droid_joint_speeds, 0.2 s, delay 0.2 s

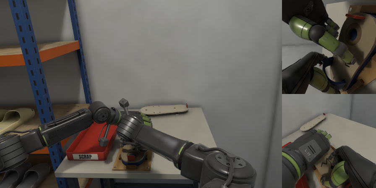R joints 79 11 -84 78 -139 66 -47, 632 73 852, 28 66 -70, 76 -60 -26, 40, tips 15 9 124, 15 84 125, 6 44 74, -10 40 66, -21 39 60. L joints 72 22 -66 64 61 -42 -52, 725 88 856, 69 18 -70, -24 97 1, 96, tips 15 9 124, 21 -101 125, 4 -103 125, -12 -103 122, -28 -102 104. Torso joints 299. Base. Camera 10 -244 1299, 87 36 -33, 36 -93 -8

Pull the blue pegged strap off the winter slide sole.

[-0.03, -0.01, -0.02, -0.04, -0.04, -0.03, 0.01, 0.58, 0.000, 0.000, 0.000, 0.000, 0.000, 0.000, 0.000, 0.000, 0.000, 0.000, 0.000, 0.000, 0.000, 0.000, 0.000, 0.00, -0.01, 0.00, -0.01, 0.01, 0.00, -0.01, 0.11, 0.000, 0.015, 0.001, 0.000, -0.020, 0.001, 0.000, 0.012, 0.000, 0.000, 0.011, 0.000, 0.000, 0.004, 0.005, 0.000, 0.000, 0.000, 0.00]
